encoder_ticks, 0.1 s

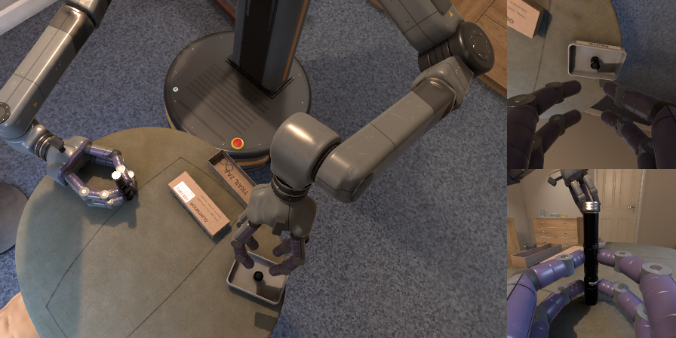R joints 41 -8 -19 43 98 -85 -7, 647 212 48, -24 97 1, 97 24 2, 11, tips 22 -15 175, 22 15 175, -22 16 175, -22 -18 175. L joints -20 65 31 109 -123 84 122, 563 537 145, 39 20 -90, -46 89 0, 27, tips 22 23 176, 22 -23 176, -22 -23 176, -22 23 176. Torso joints 538. Camera 731 563 894, -35 -19 -92, -67 74 10
2513,1961,1826,2542,3168,1083,1971,11,22,-15,175,22,15,175,-22,16,175,-22,-18,175,1824,2791,2400,3290,643,3003,3436,27,22,23,176,22,-23,176,-22,-23,176,-22,23,176,538

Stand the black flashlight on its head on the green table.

2514,1961,1826,2539,3167,1083,1969,0,22,-11,173,22,9,172,-22,9,172,-22,-11,173,1826,2792,2398,3289,644,3002,3436,28,22,23,176,22,-23,176,-22,-23,176,-22,23,176,537
